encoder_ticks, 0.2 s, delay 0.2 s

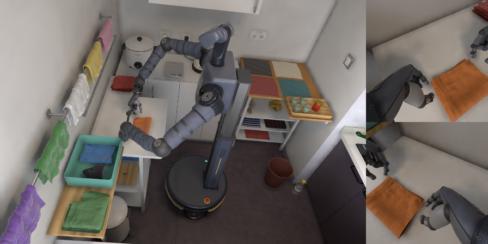R joints 78 34 -120 83 98 -28 43, 505 -104 37, -48 36 -80, 88 21 -43, 13, tips 15 27 124, 16 67 126, 6 43 74, -10 40 66, -21 39 59. L joints 55 38 -83 81 78 -48 42, 515 109 35, -46 -38 -80, -89 18 43, 13, tips 15 -27 124, 15 -67 125, 7 -44 74, -10 -40 66, -22 -39 60. Torso joints 849. Base. Camera 253 1202 1370, -4 -69 -73, -99 -5 9
2935,2438,686,2991,3167,1724,2533,13,15,27,124,16,67,126,6,43,74,-10,40,66,-21,39,59,2678,2478,1102,2972,2932,1501,2526,13,15,-27,124,15,-67,125,7,-44,74,-10,-40,66,-22,-39,60,849,0,0,2048

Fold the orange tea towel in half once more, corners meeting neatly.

2925,2561,713,3162,2704,1787,2847,13,15,26,124,16,66,126,6,44,73,-10,40,65,-21,39,59,2653,2596,1093,3151,2697,1621,2669,13,15,-27,124,15,-67,125,6,-44,73,-10,-40,65,-21,-39,60,848,0,0,2048
